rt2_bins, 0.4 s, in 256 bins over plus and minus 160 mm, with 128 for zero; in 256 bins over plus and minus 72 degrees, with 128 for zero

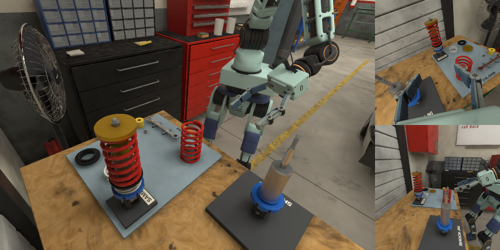R 487 113 257, 70 -48 -53, -58 -82 -2, 100. Base. Camera 993 166 552, -73 -35 -59, -47 88 5

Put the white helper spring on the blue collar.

0 156 63 114 131 132 126 70 128 128 128
